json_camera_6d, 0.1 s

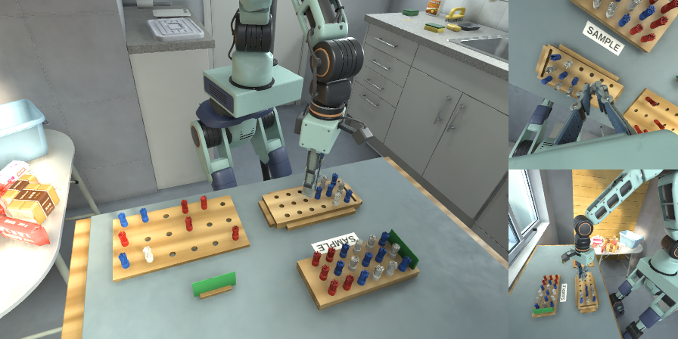R 126 35 693, -4 78 62, -44 55 -71, 13. Base. Camera 563, 4 -78 -63
{"arm": {"position": [0.126, 0.035, 0.693], "rotation": [0.898, 0.302, -0.319, -0.437, 0.548, -0.713], "gripper": 0.013}, "base": [0.000, 0.000, 0.000]}

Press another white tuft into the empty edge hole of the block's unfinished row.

{"arm": {"position": [0.160, 0.036, 0.698], "rotation": [0.899, 0.297, -0.322, -0.437, 0.549, -0.712], "gripper": 0.000}, "base": [0.000, 0.000, 0.000]}
